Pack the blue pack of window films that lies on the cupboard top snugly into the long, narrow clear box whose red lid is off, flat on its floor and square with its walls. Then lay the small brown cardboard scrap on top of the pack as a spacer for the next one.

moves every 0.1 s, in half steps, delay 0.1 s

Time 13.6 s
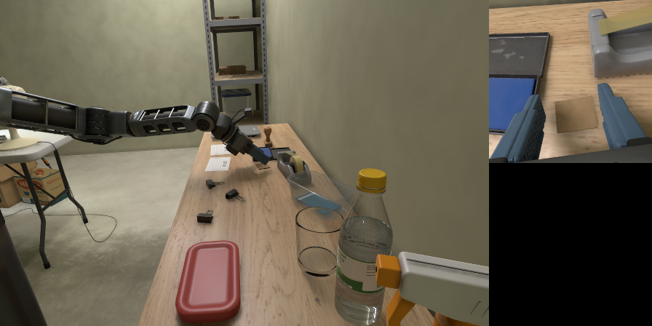C522 R512586470572567518524500403055e381550473

R501514498
R498510499
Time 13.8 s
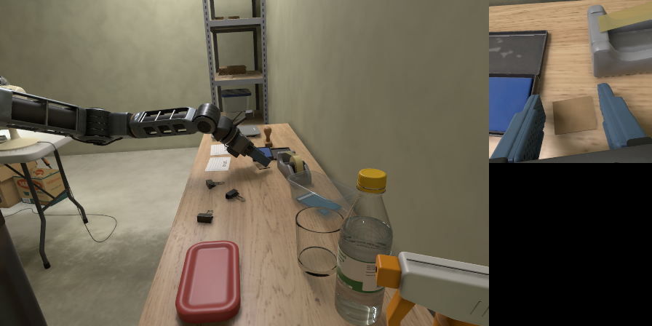C522 R513588470572567518524500403055e382551472

R498504499
R500500500501500498497
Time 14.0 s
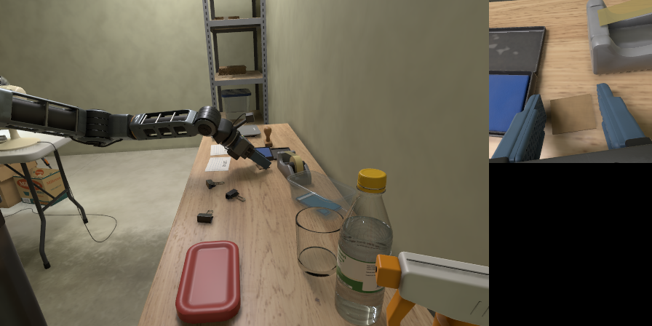C522 R513590470572567518524500403052e382552472

hold
hold
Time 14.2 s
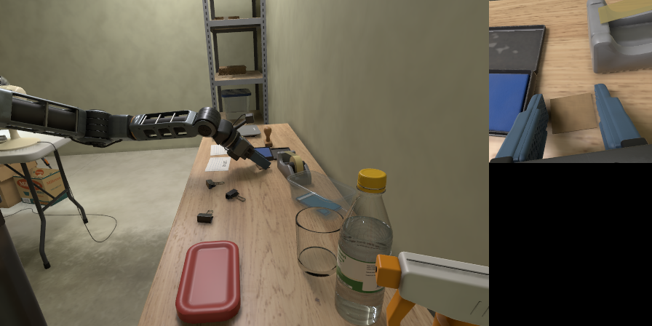C522 R513590470572567518524500403049e381552472

R498498499500500500497
hold
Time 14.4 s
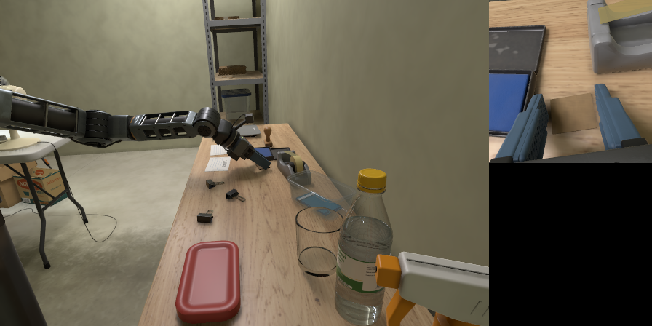C522 R513590470572567518524500403049e381552472

R498498499502500501497
hold
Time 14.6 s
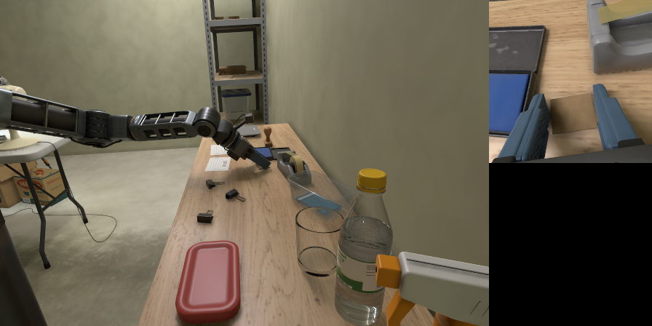C522 R513590470573567518524499403046e381552472

R500498500502500501497
hold
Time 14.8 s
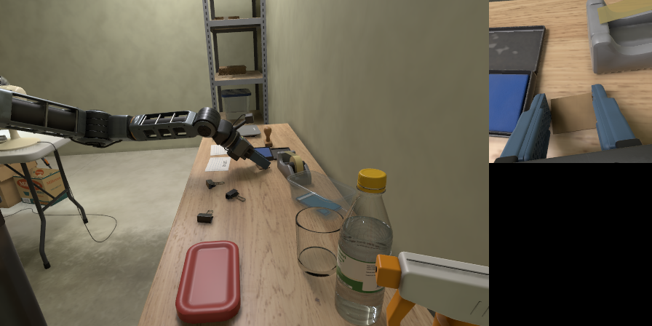C522 R513590470572567518524500403044e381552472

hold
hold
R498474495
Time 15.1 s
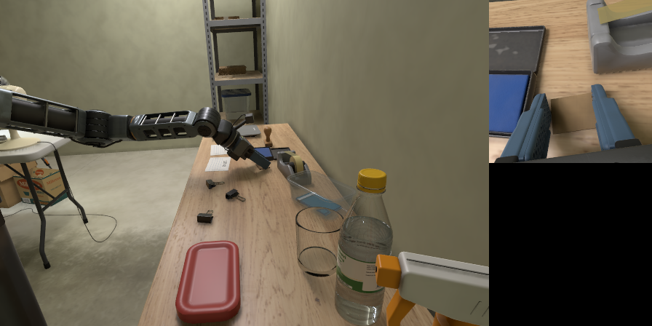C522 R513590470572567518524500403043e381552472

R497446490
R505422478499496502500
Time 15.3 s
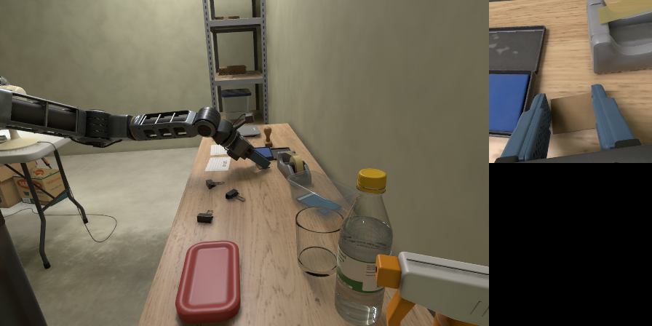C522 R512589470572567518524500403043e381552472

R511414461498494504500
R520416441498492506500
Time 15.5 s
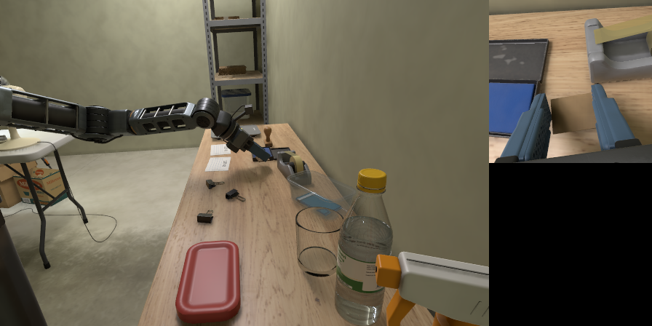C522 R513581468572567519525500403043e383548473

R526428426497490507500
R533442414497488507500
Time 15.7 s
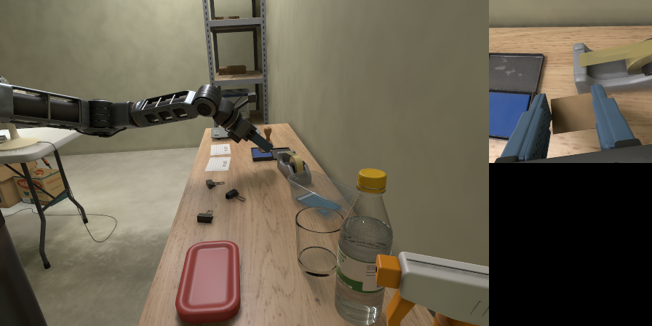C522 R515573463570569520528500404043e388543472

R535454409497488507500
R539466406497488507500
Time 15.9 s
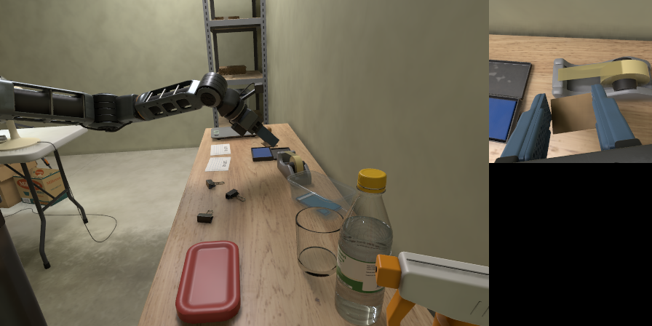C522 R518566454567571522532500405043e395539468

R540476402500490506500
R540488402500490506500
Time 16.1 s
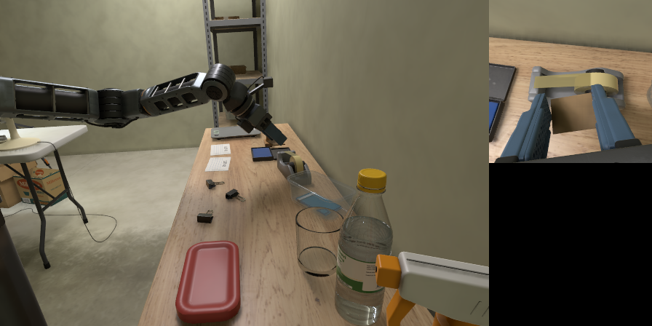C522 R522563444564573524536499407043e403535462

R541494400497488507500
R541502400495488507500
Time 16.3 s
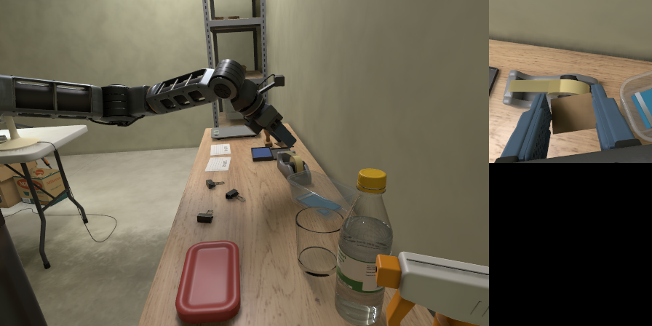C522 R527562434561575526539500408043e411533455

R540508402495490507500
R537518409498490506500
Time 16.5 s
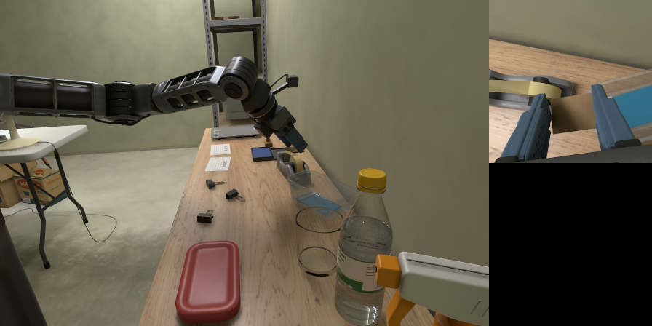C522 R532563423557577528544500410043e419530445

R534524417498490506500
R527528435498492506500
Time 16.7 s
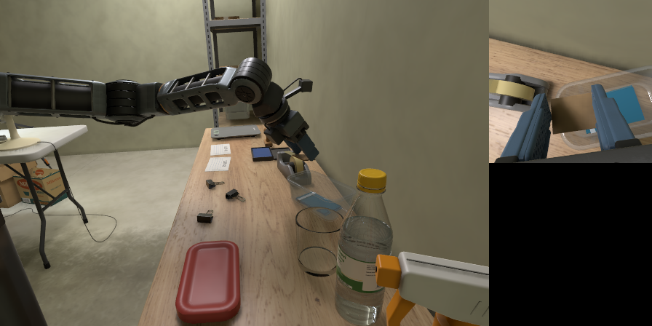C522 R536565413554579529547500412043e424529436

R517524453497494503500
R506514474
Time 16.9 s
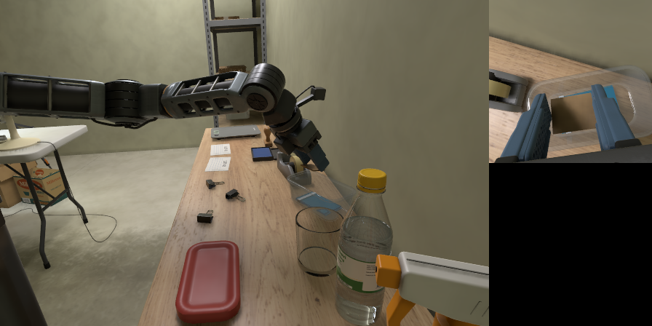C522 R539568406551581530550500413043e428528426

R500502489
hold
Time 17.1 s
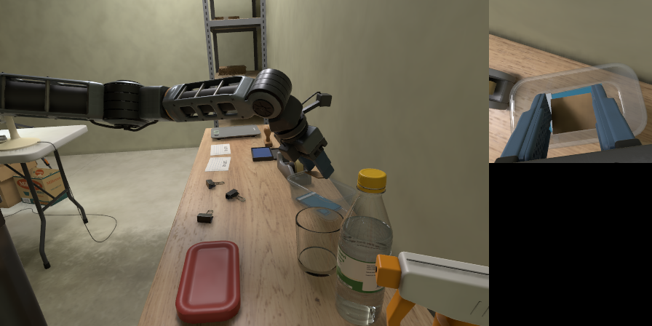C522 R540570403550581530551500414043e429528423

R499496497
R500500500
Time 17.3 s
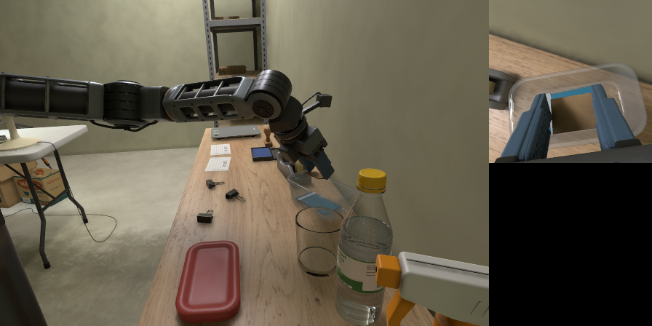C522 R540571403550581530551500414043e429528423

R502518501
R504538502
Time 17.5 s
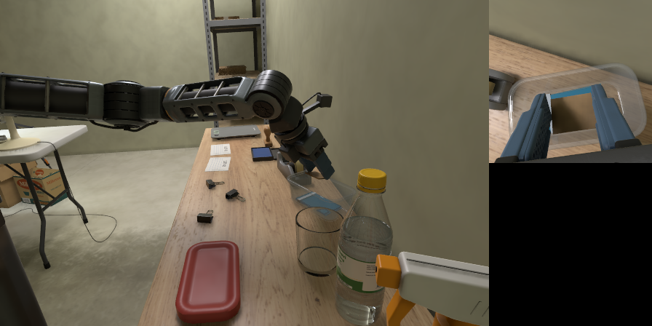C522 R540571403551581530551500414043e429528423

R506546500
R506544502
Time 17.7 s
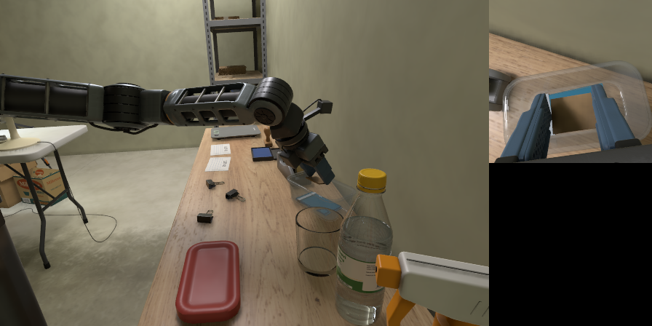C522 R541575403550581530551500414043e429530422

R504540502
R502532501
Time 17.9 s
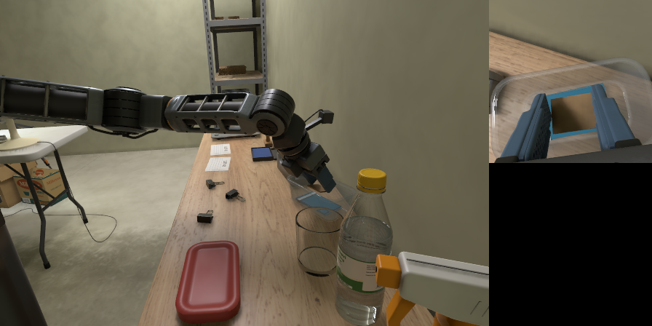C522 R542581404550581530551500414043e429532420

R500522500
R500516500500500500507
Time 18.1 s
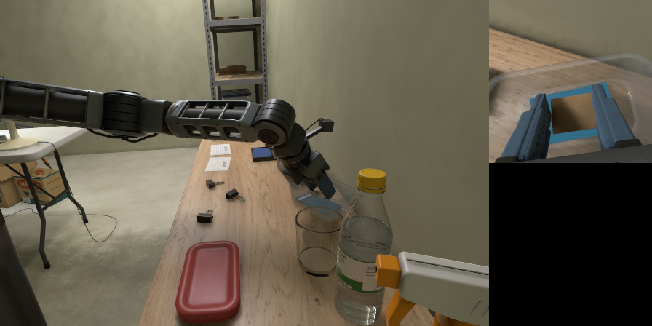C522 R542585404550581530551500414043e429534419

R500508500
hold
